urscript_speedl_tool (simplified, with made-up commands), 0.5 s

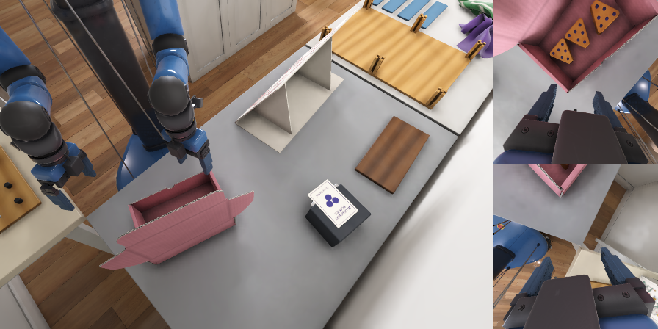R -429 621 258, -4 98 -21, -14 -22 -97, 94. L -139 614 328, 6 99 -13, -88 11 45, 72. Base. Camera 748, 0 89 46, 100 0 0

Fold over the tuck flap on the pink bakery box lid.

right: speedl(in_tool([0.041, 0.035, -0.024, 0.16, 0.24, 0.48]), a=5)
right: rq_move(109)
left: speedl(in_tool([-0.002, -0.027, 0.005, -0.24, 0.10, -0.43]), a=5)
left: rq_move(169)
set_base([0.000, 0.000, 0.000])
